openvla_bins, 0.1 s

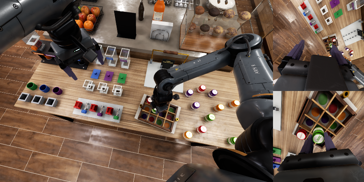R 120 101 752, 0 40 92, 40 84 -37, 38. L -170 -81 431, 0 40 91, 80 -55 24, 94. Base. Camera 1605, 0 -40 -91

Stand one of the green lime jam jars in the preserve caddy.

128 129 130 128 128 128 0 128 128 128 128 128 128 255 128 128 128
